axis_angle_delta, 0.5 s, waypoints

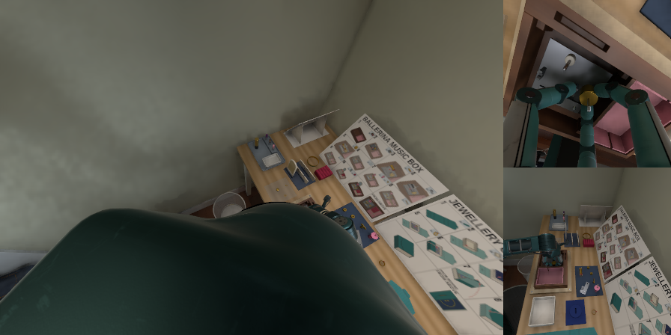R 335 -135 823, 0 0 -100, -61 -79 0, 25, tips 0 -26 152, 17 10 152, -15 9 151. Base. Camera 88 29 1607, 43 22 -88, 45 -89 0

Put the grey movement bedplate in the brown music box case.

position: 0.0 0.0 -1.2; rotation: -0.60 0.28 -0.75 0.6; gripper: 1.1; thumb: 0.0 2.0 -0.9; index: -2.5 -1.6 -1.6; middle: 2.3 -1.5 -1.5
base: 0.0 0.0 0.0
